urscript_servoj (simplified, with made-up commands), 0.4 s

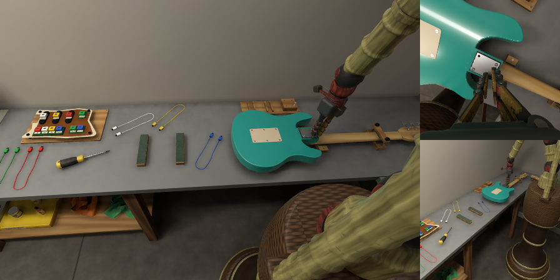R joints 17 21 41 94 1 24 134, 510 -147 106, -1 1 -100, 48 -88 -1, 8. Torso joints 392. Base. Camera -89 362 832, 62 -7 -78, -7 -100 3
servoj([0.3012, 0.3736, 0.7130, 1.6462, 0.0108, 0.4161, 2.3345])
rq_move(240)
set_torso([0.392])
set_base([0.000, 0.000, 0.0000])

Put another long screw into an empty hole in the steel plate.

servoj([0.3059, 0.3759, 0.7141, 1.6456, 0.0078, 0.4025, 2.9372])
rq_move(211)
set_base([0.000, 0.000, 0.0001])
